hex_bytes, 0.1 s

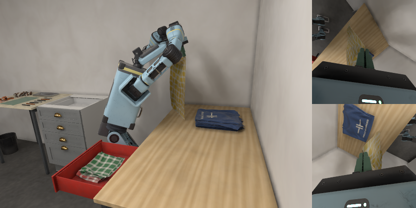R 207 75 1507, 32 95 8, -92 33 -24, 1. L 129 73 1820, 32 95 7, 91 -32 24, 2. Base. Camera 1448, -1 29 96, 100 5 0

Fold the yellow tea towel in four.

84783E7E27FE80D847FFF7DB8277FD7F07E3850FFF800800800
